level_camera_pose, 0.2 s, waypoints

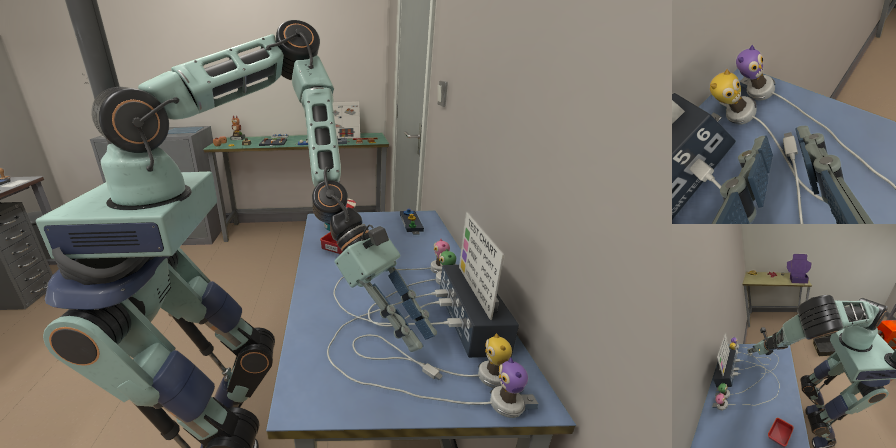R 127 427 478, 52 66 -54, -72 -1 -70, 30. Camera 497, -1 42 91, 100 3 0
R532607370552566446428499430030

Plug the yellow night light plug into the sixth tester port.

R533611368552566445428499431027
